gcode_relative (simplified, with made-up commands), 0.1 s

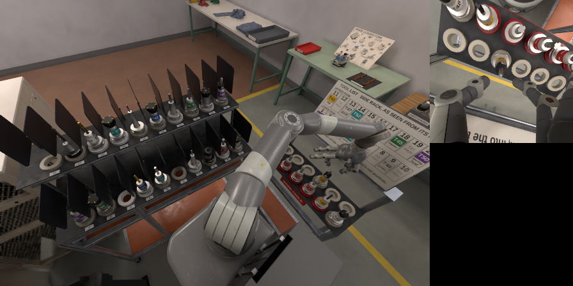R -60 -689 1034, 0 0 -100, 99 17 0, 44, tips 0 -35 176, 30 124 157, 0 33 178, -30 125 157. Base. Head -40 52. Camera -2 108 1842, 47 -40 -79, -64 -77 0

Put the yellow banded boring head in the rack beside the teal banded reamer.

G91 G1 X0.4 Y0.2 Z-20.2 A0.0 B0.0 C-0.6 S44.7
